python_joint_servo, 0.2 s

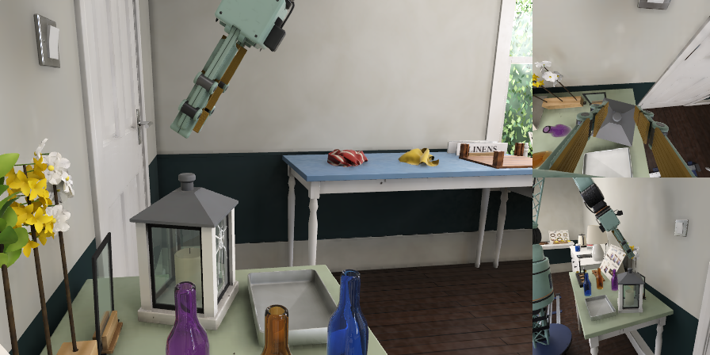R joints 50 23 123 70 19 78, 586 -502 351, 52 -14 -84, -23 -97 2, 64. Torso joints 150. Camera 565 215 399, -15 -97 -21, -99 15 0
arm.servo_j([0.875, 0.397, 2.149, 1.229, 0.335, 1.364])
arm.gripper.move(0.064)
torso.move(0.150)

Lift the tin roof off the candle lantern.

arm.servo_j([0.853, 0.402, 2.113, 0.907, 0.332, 1.724])
